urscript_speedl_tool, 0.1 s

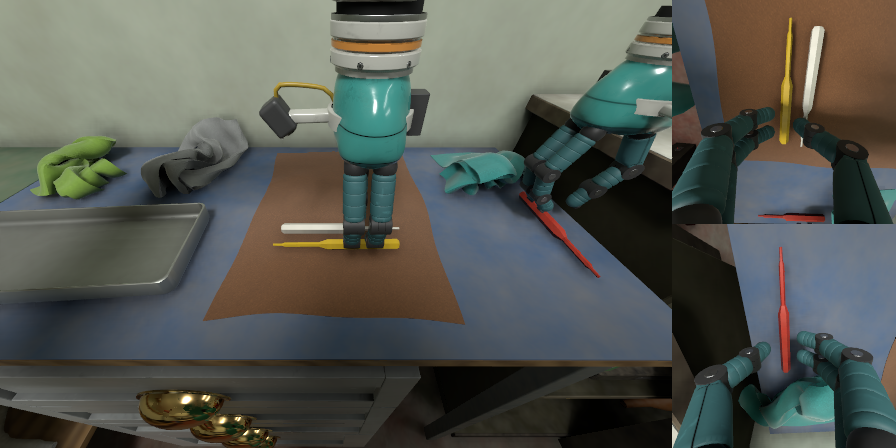R 291 185 252, 0 100 -1, -100 0 2, 28, tips 0 -24 146, 12 22 146, -12 22 147. L 27 181 197, 1 100 1, 0 -1 100, 20, tips 0 19 146, 12 -18 147, -12 -18 147. Base. Head 0 43. Camera 1049, 0 68 73, 100 0 0

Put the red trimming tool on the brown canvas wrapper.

speedl(in_tool([-0.004, 0.000, 0.016, 0.00, 0.00, 0.00]), a=5) # right
rq_move(197) # right
set_thumb([0.000, 0.000, 0.000]) # right
set_index([0.000, 0.000, 0.000]) # right
set_middle([0.000, 0.000, 0.000]) # right
speedl(in_tool([0.071, -0.028, -0.059, 0.00, 0.00, 0.00]), a=5) # left
rq_move(216) # left
set_thumb([0.000, 0.000, 0.000]) # left
set_index([0.000, 0.000, 0.000]) # left
set_middle([0.000, 0.000, 0.000]) # left
set_base([0.000, 0.000, 0.00])
set_head([0.00, 0.00])
